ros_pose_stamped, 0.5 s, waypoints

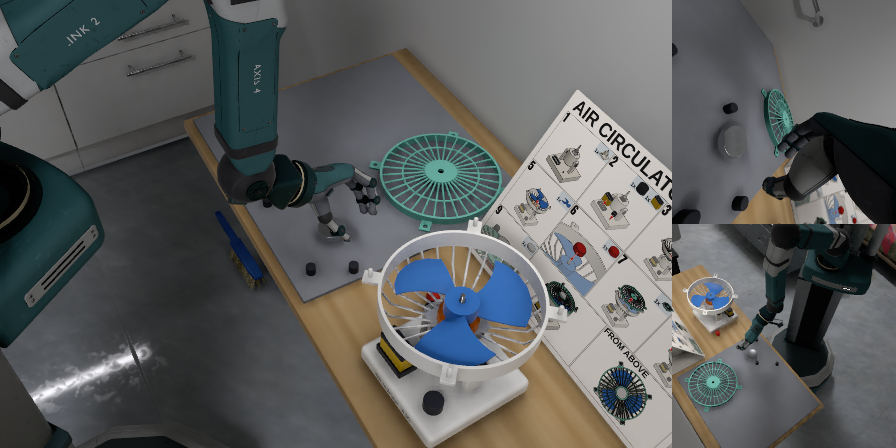R 442 -274 76, 7 -47 -88, 98 -12 15, 42, tips 15 18 124, 21 75 125, 4 75 126. Base. Camera -249 -594 926, 59 30 -75, 45 -89 -1
pose: {position: {x: 0.4417, y: -0.2740, z: 0.0757}, orientation: {x: 0.738, y: 0.628, z: -0.129, w: 0.210}}
gripper: {position: 0.0421}
thumb: {thumb_x: 0.0153, thumb_y: 0.0183, thumb_z: 0.1243}
index: {index_x: 0.0213, index_y: 0.0753, index_z: 0.1252}
middle: {middle_x: 0.0037, middle_y: 0.0755, middle_z: 0.1256}
base: {forward: 0.0000, left: 0.0000, turn_left: 0.000}

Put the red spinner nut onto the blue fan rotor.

pose: {position: {x: 0.3899, y: -0.3796, z: 0.0638}, orientation: {x: 0.777, y: 0.555, z: -0.176, w: 0.240}}
gripper: {position: 0.0424}
thumb: {thumb_x: 0.0155, thumb_y: 0.0187, thumb_z: 0.1242}
index: {index_x: 0.0214, index_y: 0.0759, index_z: 0.1256}
middle: {middle_x: 0.0037, middle_y: 0.0756, middle_z: 0.1256}
base: {forward: -0.0001, left: 0.0000, turn_left: 0.000}
